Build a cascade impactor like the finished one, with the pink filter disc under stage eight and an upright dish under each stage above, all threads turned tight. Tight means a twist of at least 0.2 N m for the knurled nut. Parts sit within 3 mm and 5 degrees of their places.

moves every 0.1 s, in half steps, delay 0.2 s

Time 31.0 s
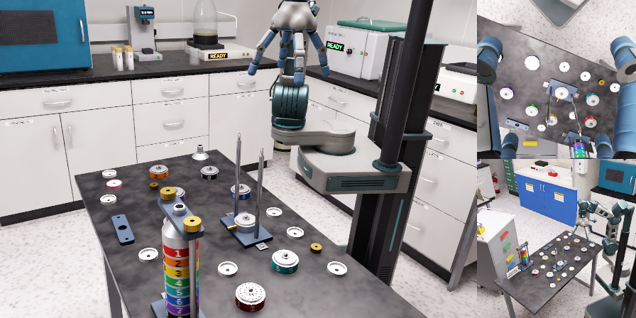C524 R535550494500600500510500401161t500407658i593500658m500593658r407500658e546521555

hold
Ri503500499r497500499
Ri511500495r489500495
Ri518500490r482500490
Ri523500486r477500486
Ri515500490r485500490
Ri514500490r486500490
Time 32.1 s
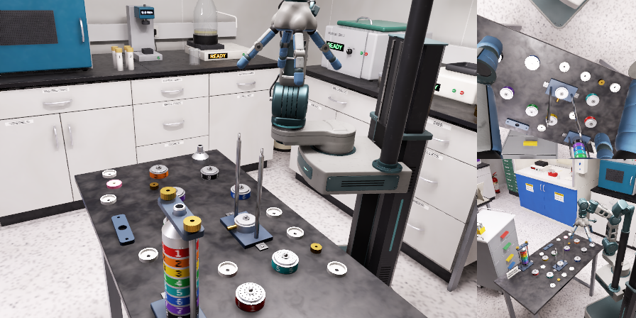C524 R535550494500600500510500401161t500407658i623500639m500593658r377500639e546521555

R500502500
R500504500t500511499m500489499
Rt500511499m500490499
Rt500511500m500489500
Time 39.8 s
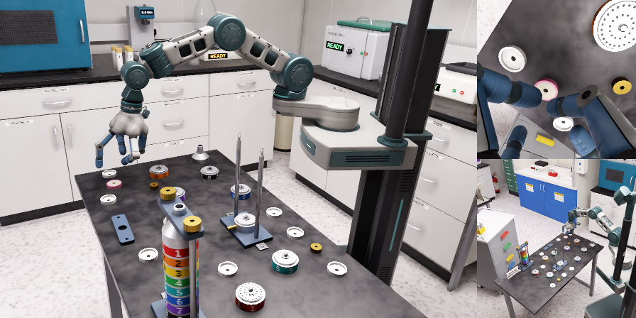C524 R422630513484598491549500413047t500467628i496500647m500533627r427500658e493537546

R500548500
R500534500
R500522500
R500510500
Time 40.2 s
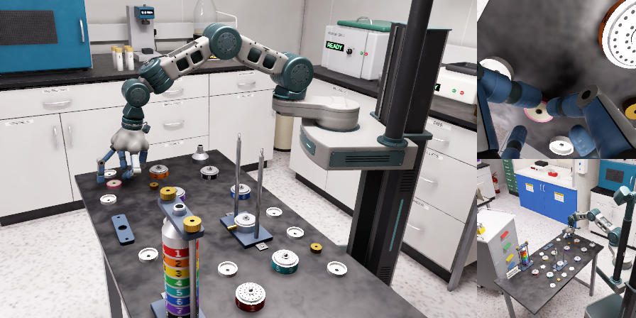C524 R422641513484598491549500413047t500467628i496500647m500533627r427500658e490542545

hold
hold
Rr507500501
Rr508500501
Rr508500501
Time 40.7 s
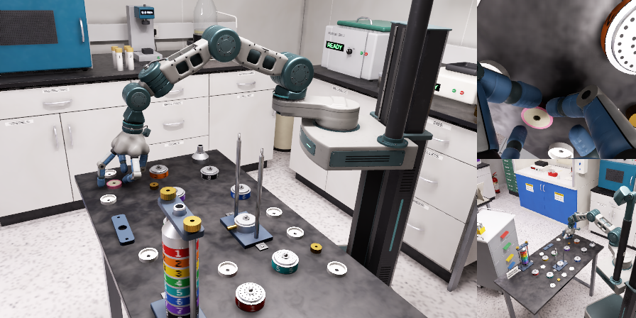C524 R422642513484598491549500413047t500467628i496500647m500533627r427500658e490543545

Rr508500500
Rr508500500
Rr508500500
Rr508500500
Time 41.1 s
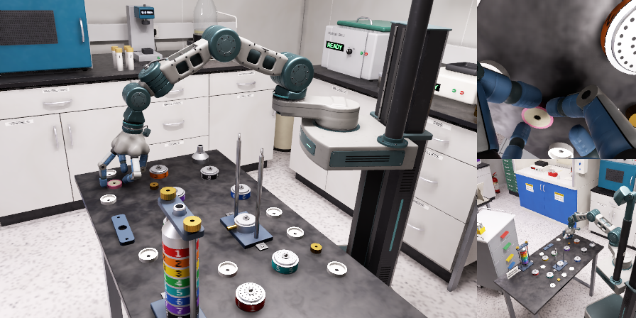C524 R422642513484598491549500413047t500467628i496500647m500533627r437500659e490543545

Ri500500499r508500500
hold
Ri500500499
Ri498500498
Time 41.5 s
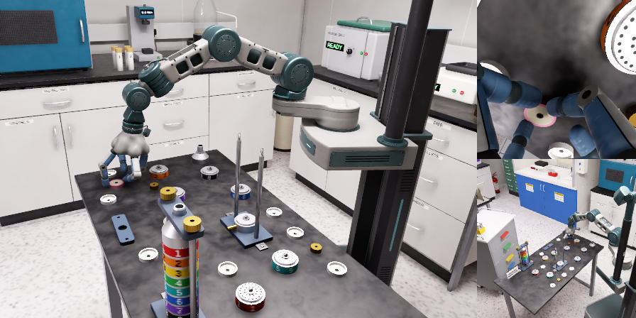C524 R422642513484598491549500413047t500467628i497500648m500533627r442500659e490543545

Ri497500497
Ri495500497
hold
R500496500
R500492500
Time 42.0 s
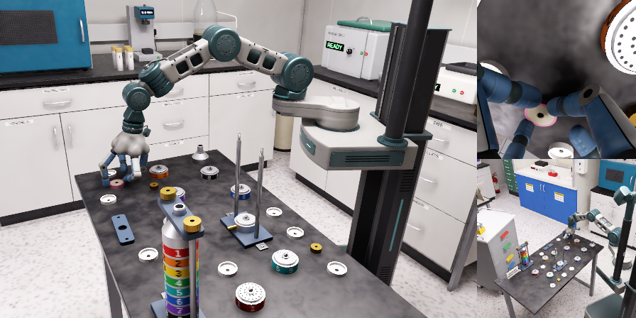C524 R422642513484598491549500413047t500467628i497500647m500533627r443500659e490543545

R500486500
R503474500
R509462498
R532454491
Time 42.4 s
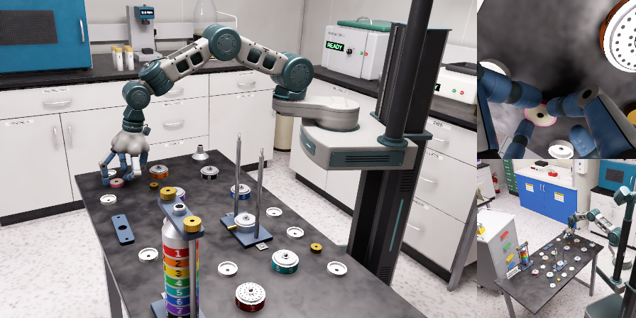C524 R422640513484598491549500413047t500467628i497500647m500533627r442500659e491541545

R557454486
R580464480e552446509
R597478476500498500500
R606488474
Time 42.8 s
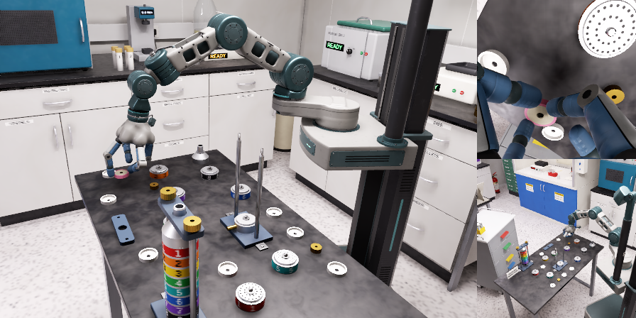C524 R430630511483598491549500413047t500467628i497500647m500533627r442500659e499530546

R606492474
R606494474
R606492474
R606492474500498497500
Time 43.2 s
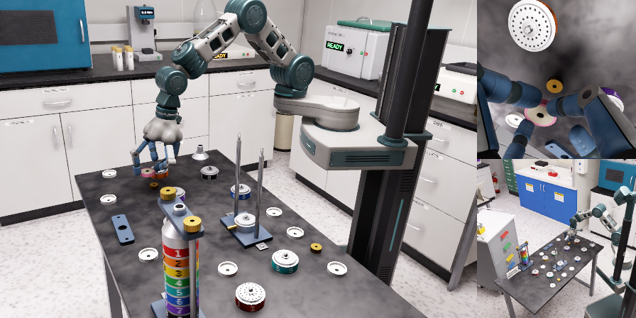C524 R452628505483598490550500413047t500467628i497500647m500533627r442500659e512520546

R605492472
R605492472
R606492474
R606494474
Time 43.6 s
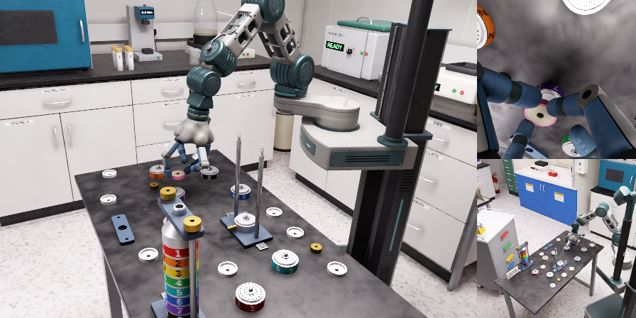C524 R475626500483598490550500414047t500467628i497500647m500533627r442500659e524513545

R606494474502498499500
R605492472
R606492471
R605494472
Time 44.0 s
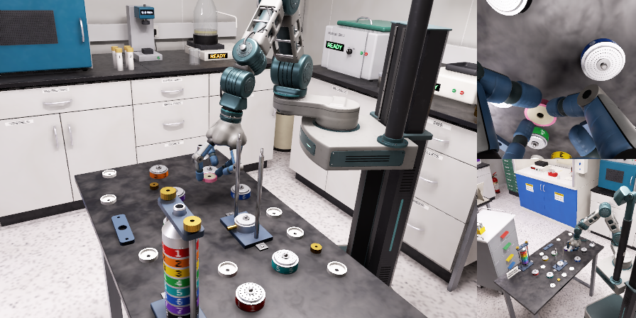C524 R498625494483598490551500414047t500467628i497500647m500533627r442500659e535508544

R599494466
R584498445
R565502422
R534506406500502497500e507524431
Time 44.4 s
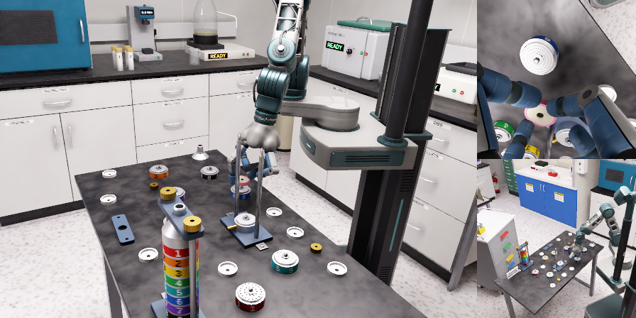C524 R520623487483598490551500414047t500467628i497500647m500533627r442500659e543507539

R504506402e496534427
R475504417
R459502435
R458502457498500501500
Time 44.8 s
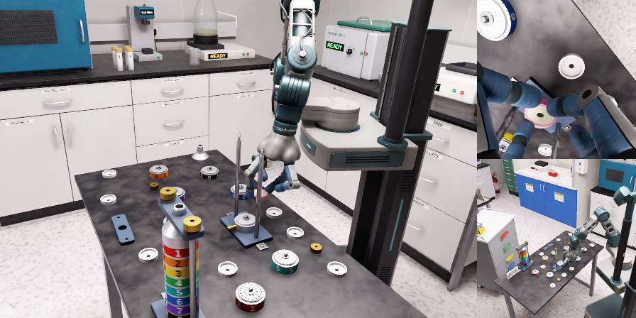C524 R525624467484598491550500413047t500467628i497500647m500533627r442500659e543512524

R467500476
R483498489
hold
hold
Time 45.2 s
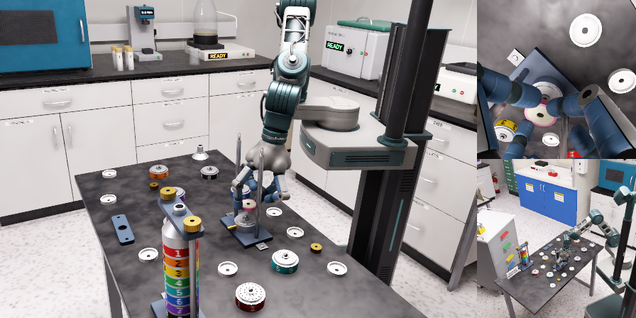C524 R517625459484598491550500413047t500467628i497500647m500533627r442500659e540515519

hold
R500510500498502501500
R500518500497502503500
R500522500
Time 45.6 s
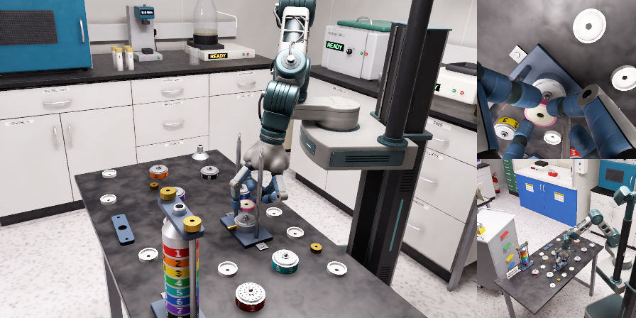C524 R517625459484598491550500413047t500467628i497500647m500533627r442500659e540515519

R500520500
R500518500
R500516500
R500512500
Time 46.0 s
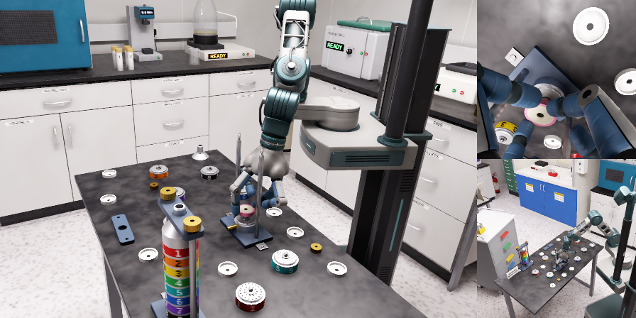C524 R517629459483598490549499413047t500467628i497500647m500533627r442500659e540517517

R500510500
R500508500
R500508500i498500499
hold
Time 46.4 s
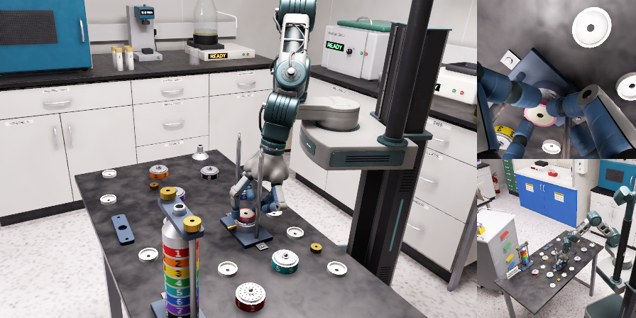C524 R517632459483598490549499413047t500467628i496500647m500533627r442500659e539518516

Ri497500498
hold
hold
Ri505500504r492500500
Ri506500504
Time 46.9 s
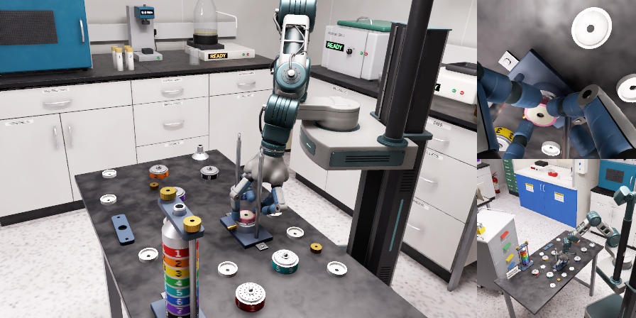C524 R517632459483598490549499413047t500467628i497500647m500533627r442500659e539518516

Ri506500504
Ri506500504r492500499
Ri503500502r494500500
R500500500i500500501r494500499
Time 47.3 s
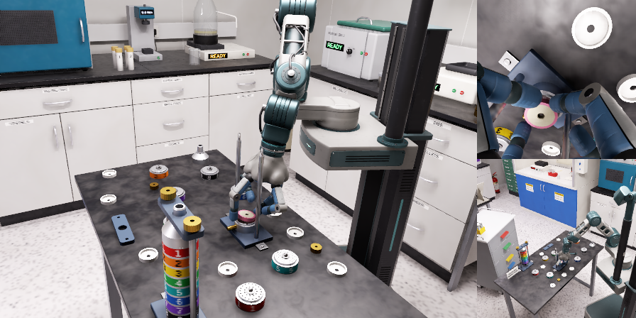C524 R517632459483598490549499413047t500467628i503500651m500533627r434500659e539518516

Ri499500501r494500500
Rr494500499
hold
Rr496500500
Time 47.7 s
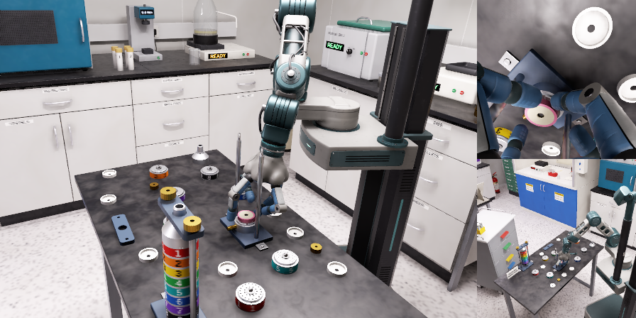C524 R517632459483598490549499413047t500467628i503500653m500533627r427500658e539518516

Rr497500500
Rr497500500
Rr497500500
Rr497500500
Rr497500500
Rr497500500
Rr497500500
Rr497500500
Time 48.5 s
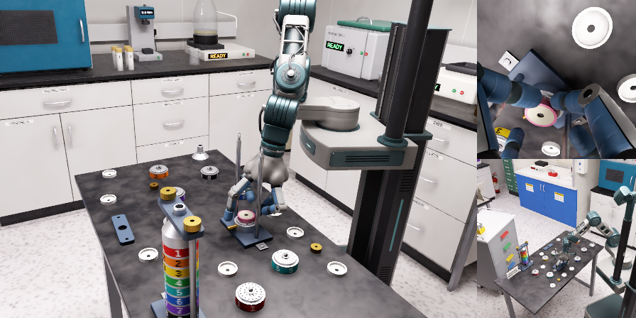C524 R517632459483598490549499413047t500467628i503500653m500533627r419500658e539518516

Rr497500500
Rr497500500
Rr497500500
Rr497500499
hold
R503488503
R508472506
R526472515
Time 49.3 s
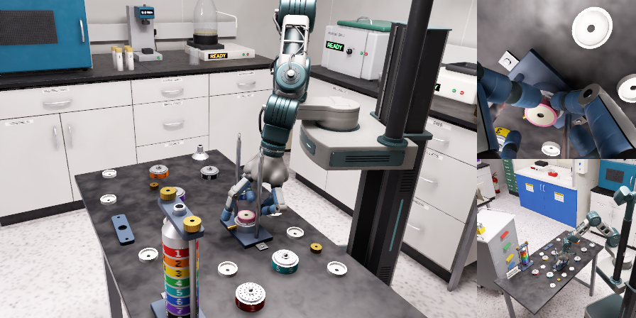C524 R517632459483598490549499413047t500467628i503500653m500533627r413500657e540518516

R542482525
R550486550
R547484575
R530482592502500499500
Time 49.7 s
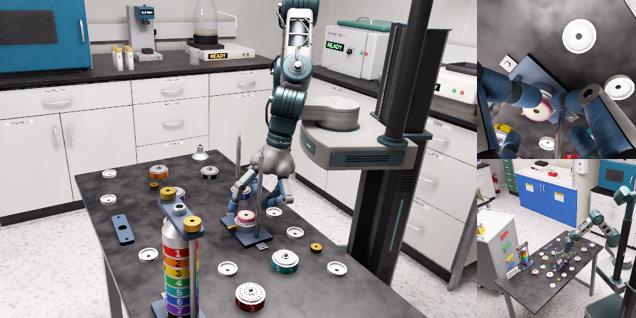C524 R523627463483598489549499413047t500467628i503500653m500533627r413500657e544513523

R509482597503500497500
R483484598503500495500
R463484599503500495500
R448484596505500496500
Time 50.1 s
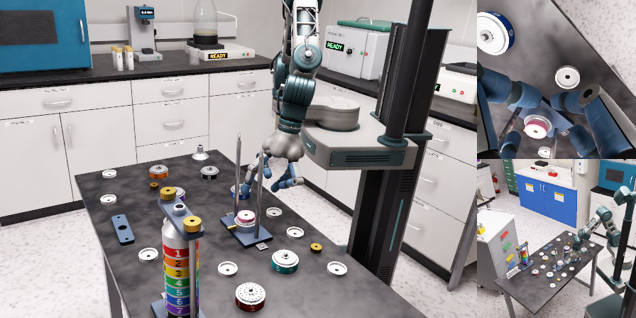C524 R528624482483598490549499413047t500467628i503500653m500533627r413500657e545506540

R439486593505500496500
R434488589505500496500
R433488588
R430488585503500497500
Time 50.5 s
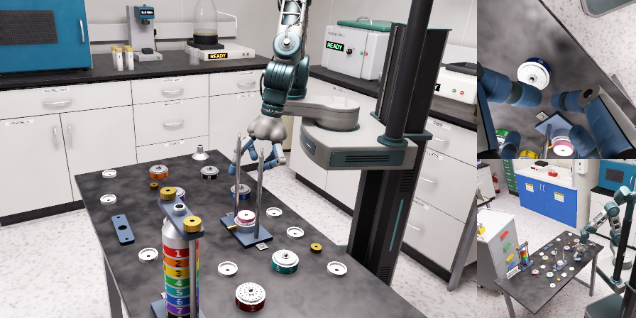C524 R517620503486599492549500413047t500467628i503500653m500533627r413500657e542503556

R430488585502500496500
R430488582502500496500
R437490577503500497500
R448492562
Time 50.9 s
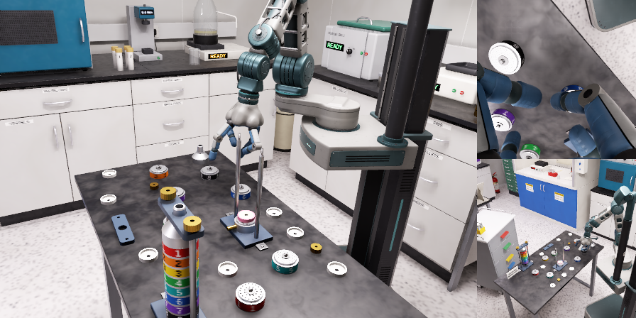C524 R502618521489599493550499413047t500467628i503500653m500533627r413500657e541503568

R463494547503502500500
R479496525
R492498509
hold
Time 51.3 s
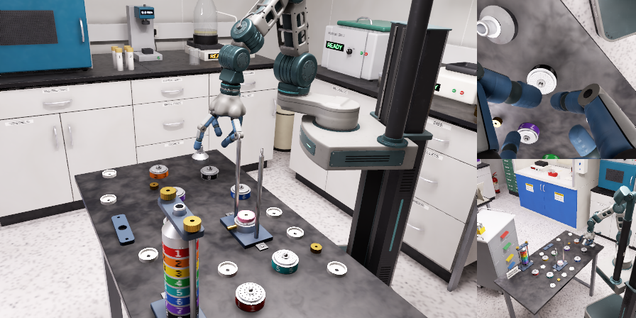C524 R492616533490599494549500413047t500467628i503500653m500533627r413500657e539503572

R500500500500500500500
hold
R500502500
R500516500
R503536500
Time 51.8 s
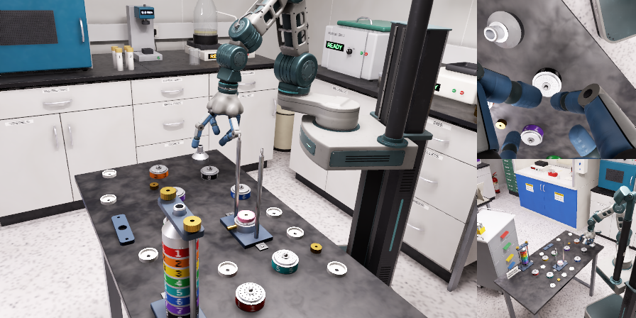C524 R492616534490599494549500413047t500467628i503500653m500533627r413500657e539503572

R502556499
R500568500e461526470
R501568502500500500500
R501560502
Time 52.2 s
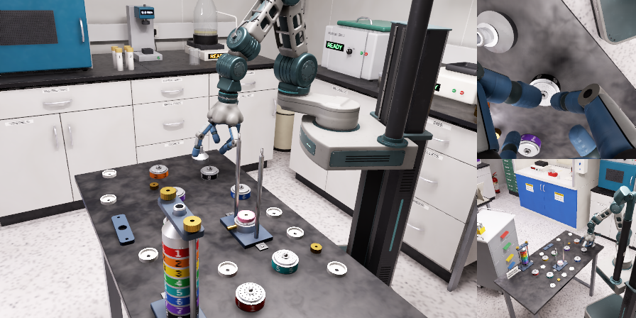C524 R492627534490599495549500413047t500467628i503500653m500533627r413500657e533506566

R502550499
R500540500
R500528500
R500520500
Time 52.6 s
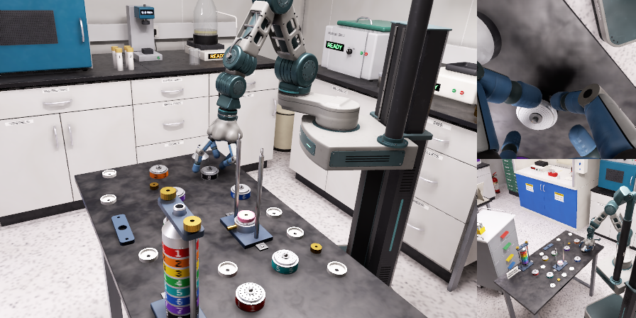C524 R492639534491599495549500413047t500467628i503500653m500533627r413500657e526511561

R500512500
hold
Ri504500502
Ri505500503
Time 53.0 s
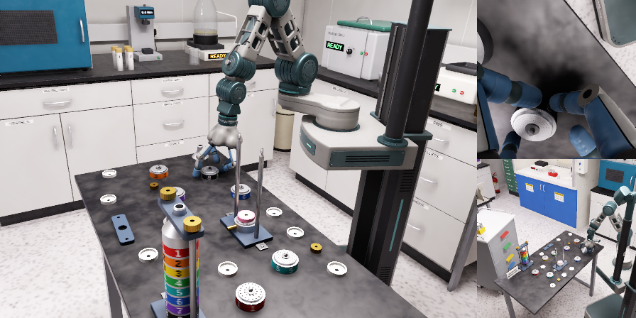C524 R492641534490599495549500413047t500467628i502500652m500533627r413500657e524513559

Rr505500500
Ri497500497r509500502
Ri495500495r510500502
Ri494500495r509500501
Rr507500500
Ri499500499r506500500
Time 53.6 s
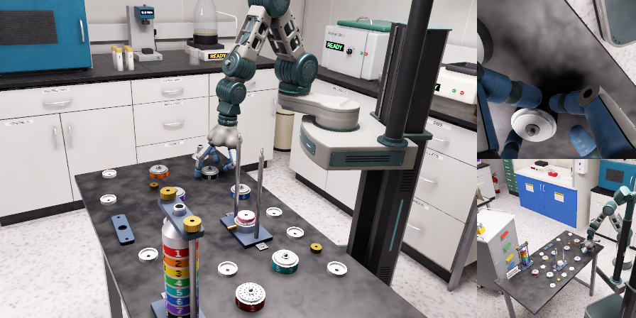C524 R492641534490599495549500413047t500467628i499500649m500533627r421500659e524513559

Ri499500500r508500500
Rr510500501
Rr511500501
Ri497500499
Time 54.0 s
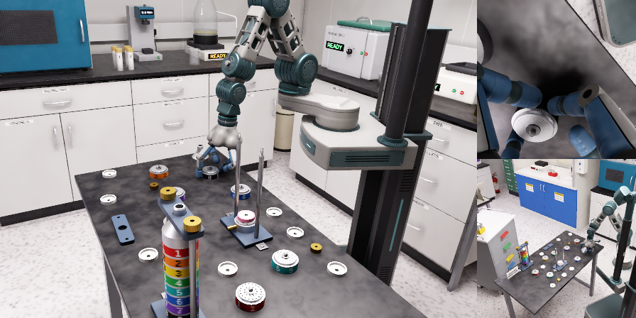C524 R492641534490599495549500413047t500467628i499500649m500533627r426500658e524513559

Ri496500498r509500501
Ri495500496
hold
hold
R500496500
